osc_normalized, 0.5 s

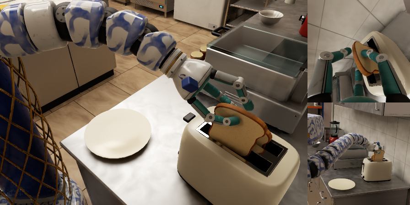R 306 857 285, 47 76 -46, -24 -39 -89, 23, tips 0 -29 147, 13 7 147, -13 7 147. Camera 641 668 606, -76 4 -65, 6 100 0

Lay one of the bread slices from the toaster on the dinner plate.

[-0.373, -0.358, 0.162, -0.151, -0.089, -0.114, 0.70, 0.000, 0.000, 0.000, 0.000, 0.000, 0.000, 0.000, 0.000, 0.000]
